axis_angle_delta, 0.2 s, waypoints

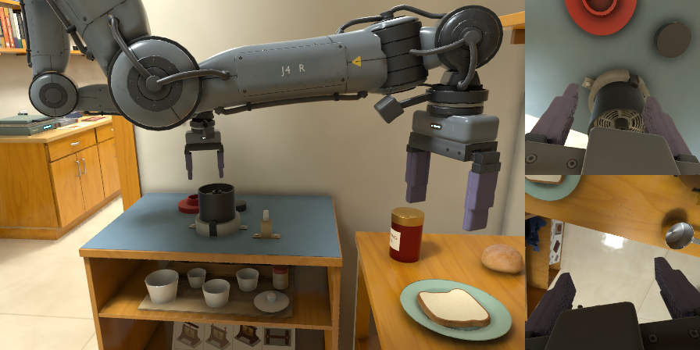R 538 -384 1108, 0 0 -100, 0 -100 0, 94. L 348 304 990, 0 0 -100, 98 -18 0, 76. Base. Camera 155 -770 1298, 31 91 -28, 94 -33 -2

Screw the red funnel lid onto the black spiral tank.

right position: 0.0 0.0 0.0
left position: -0.7 4.7 -1.4; rotation: 0.06 -0.01 1.00 8.5
base: 0.0 0.0 0.0
